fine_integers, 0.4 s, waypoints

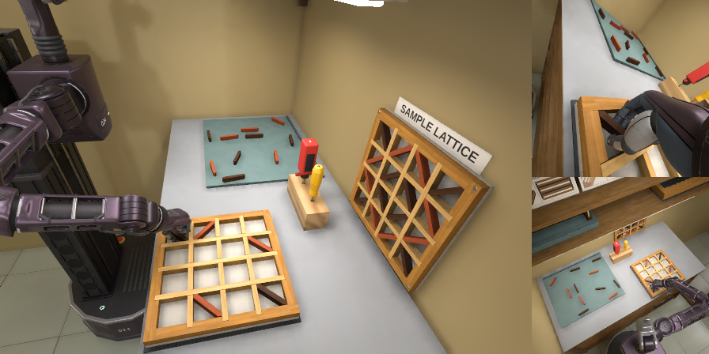R 333 -366 26, 3 1 -100, 72 70 3, 16, tips 13 25 104, 19 53 105, 5 53 105, -8 36 48, -18 35 44. Base. Camera 440 -889 614, 19 77 -61, 98 -21 5
33346,-36629,2579,12156,28767,332,1602,1264,2456,10443,1943,5339,10507,516,5296,10487,-808,3575,4822,-1827,3483,4381,0,0,0

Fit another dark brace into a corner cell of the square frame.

33342,-36654,3423,12154,28766,336,1898,1275,2363,10453,1958,5376,10508,516,5506,10487,-816,3548,4812,-1804,3485,4374,0,-2,0
